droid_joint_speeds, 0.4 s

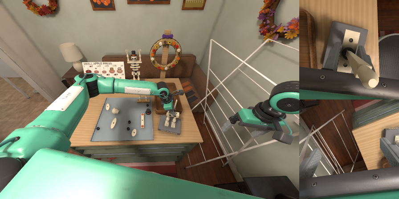R joints -23 123 18 136 107 -64 54, 389 -324 345, 0 0 -100, 0 100 0, 110. L joints 79 21 -96 95 -94 54 -17, 555 -72 194, 0 -46 -89, -100 0 0, 30. Torso joints 730. Base. Head 11 47. Camera 134 13 747, 67 13 -73, 19 -98 0

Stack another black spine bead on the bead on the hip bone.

[0.00, 0.00, 0.00, 0.00, 0.00, 0.00, 0.00, 0.00, 0.02, 0.03, 0.02, 0.03, 0.02, 0.02, 0.00, 0.72, 0.000, 0.000, 0.000, 0.000, 0.00, 0.00]
